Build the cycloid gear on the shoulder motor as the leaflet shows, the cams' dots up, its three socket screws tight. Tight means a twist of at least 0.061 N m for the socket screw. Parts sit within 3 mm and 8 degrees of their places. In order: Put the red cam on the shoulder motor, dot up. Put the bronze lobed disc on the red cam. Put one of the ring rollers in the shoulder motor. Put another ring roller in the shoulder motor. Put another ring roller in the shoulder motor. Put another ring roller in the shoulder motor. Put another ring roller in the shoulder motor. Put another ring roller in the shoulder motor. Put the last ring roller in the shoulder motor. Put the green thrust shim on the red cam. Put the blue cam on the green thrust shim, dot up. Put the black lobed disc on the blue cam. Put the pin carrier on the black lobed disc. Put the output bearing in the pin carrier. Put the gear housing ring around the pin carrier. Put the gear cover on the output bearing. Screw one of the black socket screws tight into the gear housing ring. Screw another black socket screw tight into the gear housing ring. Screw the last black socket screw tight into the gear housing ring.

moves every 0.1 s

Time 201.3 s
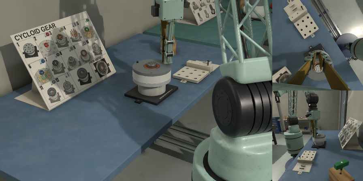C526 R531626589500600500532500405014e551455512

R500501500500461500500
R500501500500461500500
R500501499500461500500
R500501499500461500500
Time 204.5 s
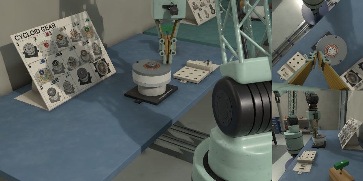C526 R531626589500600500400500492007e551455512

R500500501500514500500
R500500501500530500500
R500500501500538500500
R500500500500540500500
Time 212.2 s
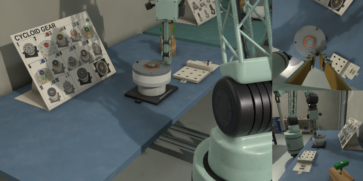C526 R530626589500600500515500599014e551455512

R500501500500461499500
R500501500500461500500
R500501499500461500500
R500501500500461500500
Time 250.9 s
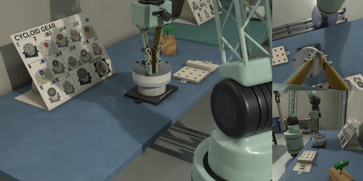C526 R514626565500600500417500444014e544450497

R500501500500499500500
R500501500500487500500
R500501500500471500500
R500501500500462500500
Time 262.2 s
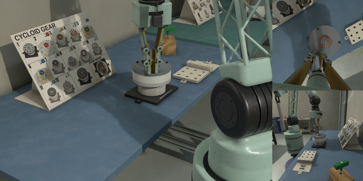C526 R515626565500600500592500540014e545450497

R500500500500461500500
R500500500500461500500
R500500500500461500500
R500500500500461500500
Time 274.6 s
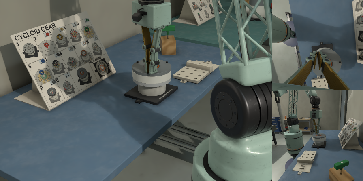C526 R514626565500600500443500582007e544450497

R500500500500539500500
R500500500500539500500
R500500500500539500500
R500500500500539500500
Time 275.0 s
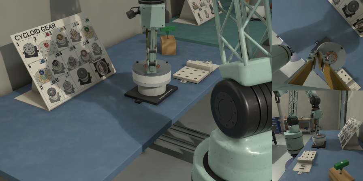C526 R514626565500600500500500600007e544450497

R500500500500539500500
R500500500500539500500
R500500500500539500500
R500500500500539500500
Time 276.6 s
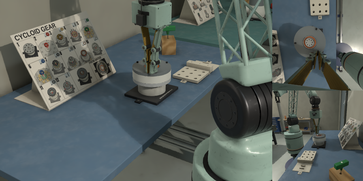C526 R514626565500600500566500425007e544450497

R500501500500539500500
R500501500499539499500
R500501500500539500500
R500501500501539501500
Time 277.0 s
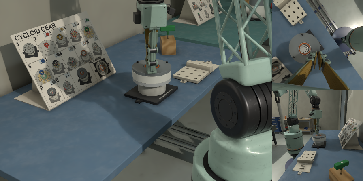C526 R514626565500600500512500401007e544450497

R500501500500539500500
R500501500499539500500
R500501500499539500500
R500501500501539500500
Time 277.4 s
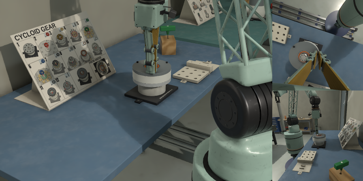C526 R514626565500600500453500412006e545450497

R500501500500539500500
R500501500500539500500
R500501500500529500500
R500501500500513500500
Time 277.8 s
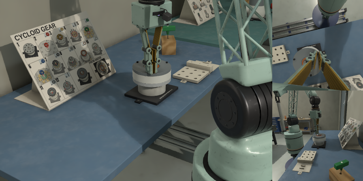C526 R514626565500600501417500444007e545450497

hold
hold
R500501500500500500511
hold
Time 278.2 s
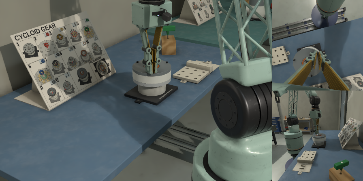C526 R514626565500600500417500445007e545450497

hold
hold
R500499500
R501489500
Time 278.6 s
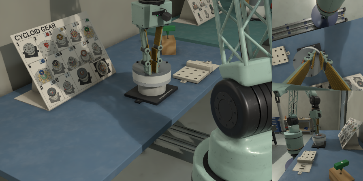C526 R514626565500600500417500444018e545450497

R501476500500499500540
R503462498500499500540
R505454497500500500533
R508453494
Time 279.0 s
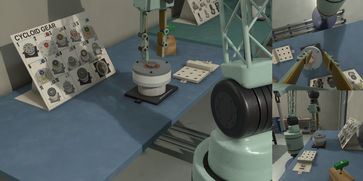C526 R516608564499600501417500444060e550445485

R508458495499500499500
R506470496
R503481498
R502492499
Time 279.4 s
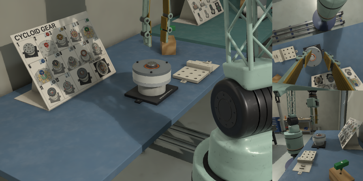C526 R519597562500600501417500444060e556442474

R501498499
hold
hold
hold
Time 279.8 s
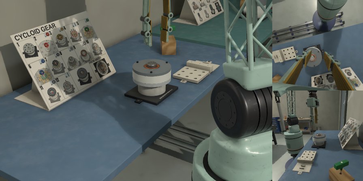C526 R519597562500600500417500444060e556442474

hold
hold
hold
hold
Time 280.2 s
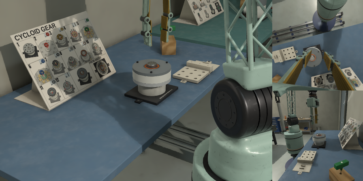C526 R519597562500600500417500444060e556442474

hold
hold
hold
hold
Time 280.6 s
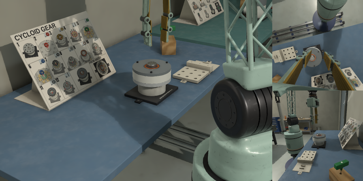C526 R519597562500600500417500444060e555442474

done
